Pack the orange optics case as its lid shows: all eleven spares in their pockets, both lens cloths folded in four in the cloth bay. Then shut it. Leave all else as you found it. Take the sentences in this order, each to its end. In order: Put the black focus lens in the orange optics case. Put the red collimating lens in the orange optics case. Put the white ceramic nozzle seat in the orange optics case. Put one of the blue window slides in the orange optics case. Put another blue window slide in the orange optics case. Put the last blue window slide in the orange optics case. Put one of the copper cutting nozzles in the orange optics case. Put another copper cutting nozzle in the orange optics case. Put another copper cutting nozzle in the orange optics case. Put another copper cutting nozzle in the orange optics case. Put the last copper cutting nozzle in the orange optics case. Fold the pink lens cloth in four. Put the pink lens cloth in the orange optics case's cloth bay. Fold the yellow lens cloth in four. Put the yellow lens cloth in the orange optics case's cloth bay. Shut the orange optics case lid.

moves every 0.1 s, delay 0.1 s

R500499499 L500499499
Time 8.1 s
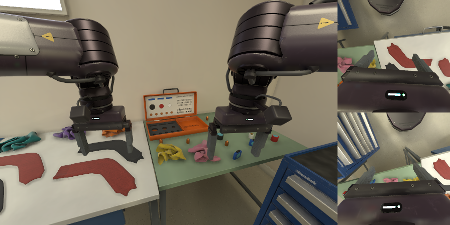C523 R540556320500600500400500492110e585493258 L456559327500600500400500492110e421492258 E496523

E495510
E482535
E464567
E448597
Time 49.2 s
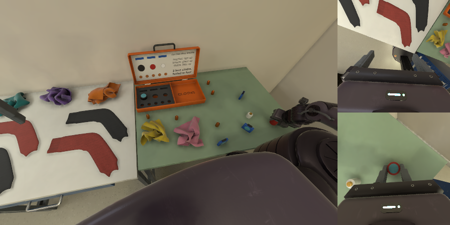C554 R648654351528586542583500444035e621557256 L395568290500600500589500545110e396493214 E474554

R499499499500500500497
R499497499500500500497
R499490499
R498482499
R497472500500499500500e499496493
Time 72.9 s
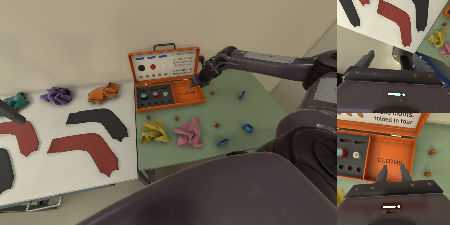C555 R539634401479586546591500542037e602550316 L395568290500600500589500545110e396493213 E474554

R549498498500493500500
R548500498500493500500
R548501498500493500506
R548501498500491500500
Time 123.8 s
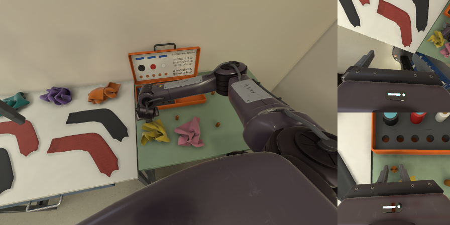C555 R469655360486587548596500527028e549569337 L395568290501600500589500545110e397493213 E474554

R501499500500500500497
R501499499
R501499499500500500497
hold
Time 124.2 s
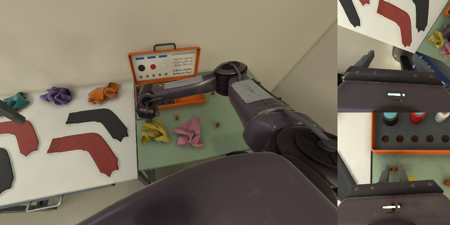C555 R469655360486587548596500527022e549569337 L395568290500600500589500545110e396493213 E474554

R501499499500500500497
hold
R500499499500500501497
hold
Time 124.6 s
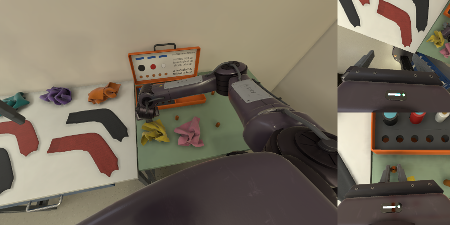C555 R469655360486587548596500527020e549569337 L395568290501600500589500545110e397493213 E474554

R501499500500500500497
R502499500500500500497
R501499499500500500497
R501499499500500500497
R501499499500500500497
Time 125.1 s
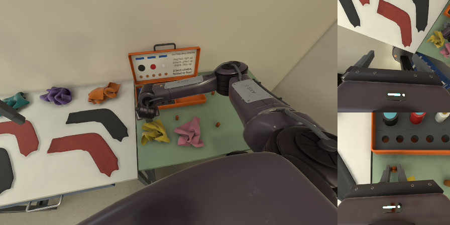C555 R469655360486587548596500527019e549568337 L395568290501600500589500545110e396493213 E474554

R501499499500500500497
R501497499500500500497
R501491499501500500497
R501483500501500500497
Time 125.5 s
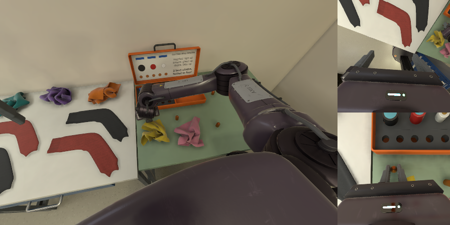C555 R469654359486587548596500527019e549568337 L395568290501600500589500545110e397493213 E474554

R501474500500500500497e499487503
R499471503500500500497
R494474512500501500497
R489480521500502500497
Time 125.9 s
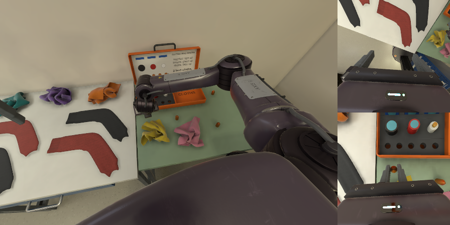C554 R468642362486586548596500527019e549563338 L395568290500600500589500545110e396493214 E474554

R485488530500502500497
R484497533500503500497
R485501533500503500500
R488505526
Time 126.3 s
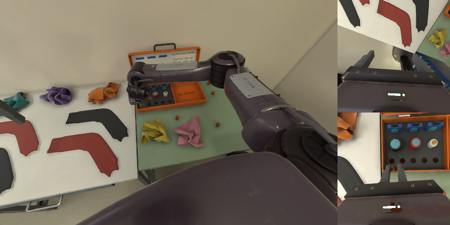C555 R461640374489587548597500523019e543561338 L395568290500600500589500545110e397493213 E474554

R494510514501501501497
R499514504
R501513500
R501511499
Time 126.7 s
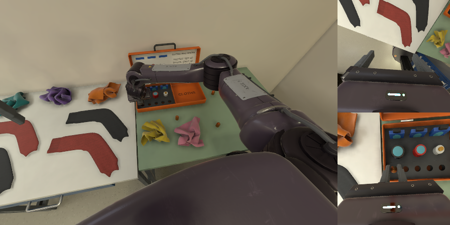C555 R459644380489586549598500522019e539563337 L395568290500600500589500545110e397493213 E474554

R501509499
R501507499
R501505499
R501502499
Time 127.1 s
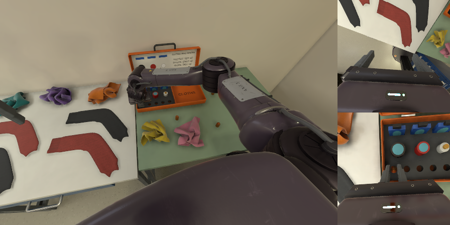C555 R459649380489586549598500522019e538565337 L395568290501600500589500545110e397493213 E474554

R501500499
hold
hold
R501502499
R501504499
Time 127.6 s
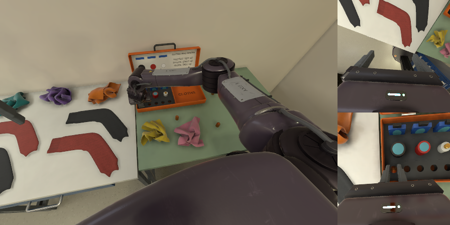C555 R459650380489586549598500522019e538566337 L395568290501600500589500545110e397493213 E474554

R502505499
R502504500
R501504500500500500500
R501504499
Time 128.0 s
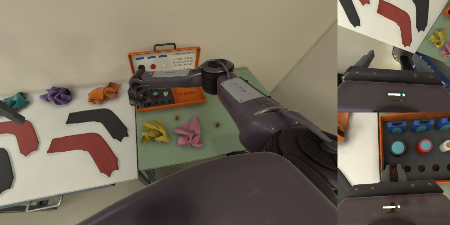C555 R459652380489587549598500522019e538567337 L395568290501600500589500545110e397493213 E474554

hold
hold
hold
R501499500500500500511
hold
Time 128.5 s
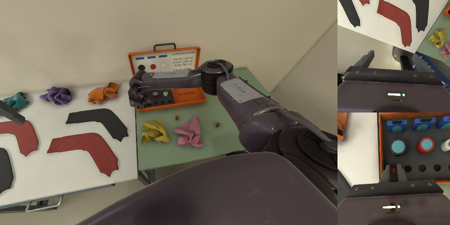C555 R459653380489587549598500522019e538567336 L395568290501600500589500545110e397493213 E474554

hold
hold
hold
hold
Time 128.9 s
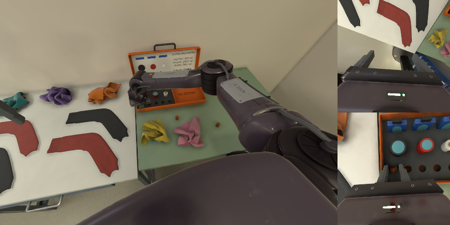C555 R459653380489587549598500522030e537567336 L395568290501600500589500545110e397493213 E474554

R501500499
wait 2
R501492499
R502485499
R502476499
R505471498
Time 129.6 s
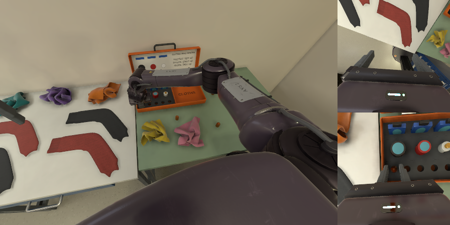C555 R459647380489586549598500522030e539565337 L395568290501600500589500545110e397493213 E474554

R515473493
R527479489e525487504
R538489485500501500500e533491502
R544496482
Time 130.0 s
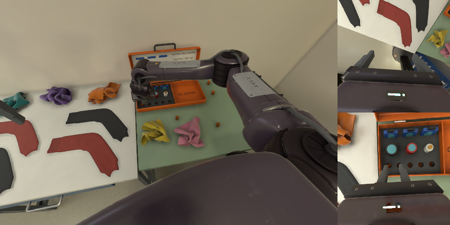C555 R467638377489586549598500522030e546560338 L395568290501600500589499545110e397493213 E474554

R545499481500501500500
R545499481
R545499481499501500500
R544499481499502500500
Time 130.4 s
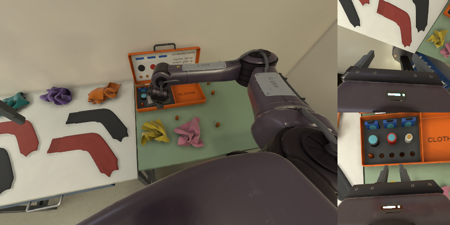C555 R486638369489586549598501521030e564559337 L395568290501600500589500545110e396493213 E474554

R543501482
R541503482500501499503
R532508484
R523512488500500500504
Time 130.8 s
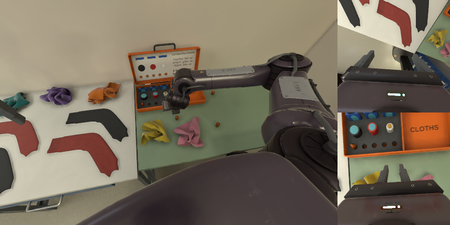C554 R504639361490586549598500519030e582558331 L395568290501600500589500545110e396493214 E474554

R515511491
R510508494
R505504496
R502501498
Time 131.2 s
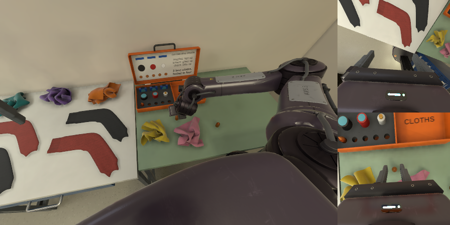C554 R511643358490587549598501519034e590559326 L395568290500600500589500545110e396493214 E474554

hold
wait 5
R499500499
hold
hold
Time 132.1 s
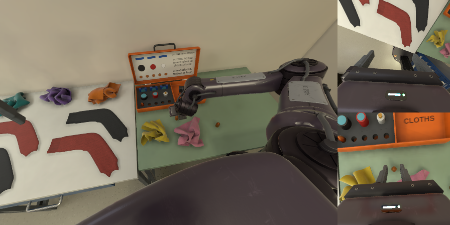C554 R510643358490587549598501519034e589559326 L395568290500600500589500545110e396493214 E474554

hold
R500506499
R500513499
R499516499
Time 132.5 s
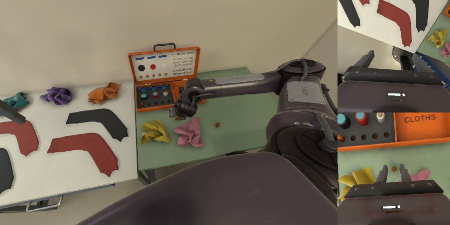C554 R510647358490587549598500519034e589561326 L395568290500600500589500545110e396493214 E474554

R499516500
R500517500
R500515499
R500508498
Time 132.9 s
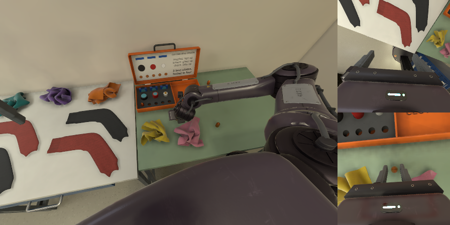C555 R510653358490587549598500519034e588563326 L395568290500600500589500545110e396493214 E474554

R500502499
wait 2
R500499499500500500497
R500499499500500500497
hold
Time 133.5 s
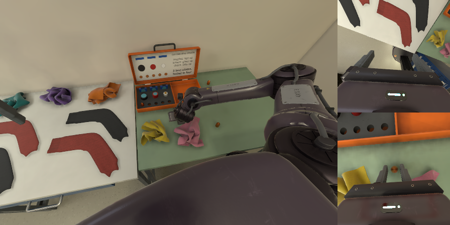C554 R510655358490587549598500519034e588564326 L395568290500600500589500545110e396493214 E474554

hold
R501499499500500500497
hold
R500499499500500500497
